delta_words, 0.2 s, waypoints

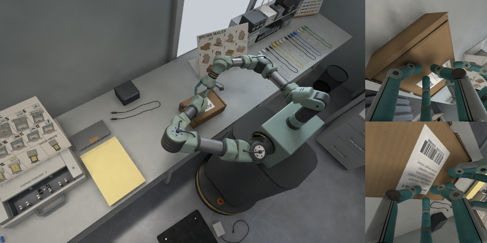R 240 1083 779, -34 86 -38, -72 -50 -48, 22, tips 0 -20 147, 16 9 147, -16 9 147. L 223 1088 696, 15 87 47, -57 -31 76, 21, tips 0 19 147, 15 -9 146, -17 -10 147. Base. Camera 1190, 11 87 48, 99 -12 0

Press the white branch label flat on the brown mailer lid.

R right 28 down 6 near 36 tipaway 3 tipleft 3 open 9t500487504i501500500m500500500 L left 1 down 1 away 1 tipleft 1 open 3t500500500i505499502m500500500 B500500500
